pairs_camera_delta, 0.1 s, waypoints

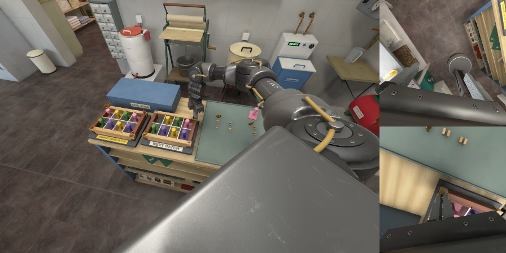R 35 -68 872, 0 60 80, 38 74 -56, 4. L -603 201 159, 0 61 80, 81 -47 36, 110. Base. Head -36 53. Camera 1607, 0 -61 -80

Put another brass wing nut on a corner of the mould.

R: position x=-1 y=+1 z=+2 rotation rx=-0.4 ry=+31.4 rz=+41.7 grip=-4 | L: position x=+0 y=-1 z=+1 | base forward=-1 left=+0 turn_left=+0.0 | head pan=+0.4 tilt=-0.1
